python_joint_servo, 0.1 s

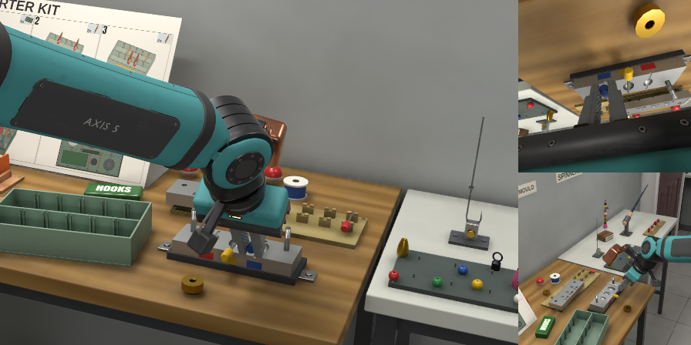R joints 8 -14 128 24 40 -45, 592 -13 59, 50 20 -85, -37 93 0, 11. Camera -189 -631 581, 73 57 -39, 64 -77 6
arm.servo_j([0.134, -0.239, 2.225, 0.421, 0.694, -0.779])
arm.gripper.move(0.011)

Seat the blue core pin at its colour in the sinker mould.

arm.servo_j([0.135, -0.240, 2.229, 0.419, 0.693, -0.780])
arm.gripper.move(0.000)
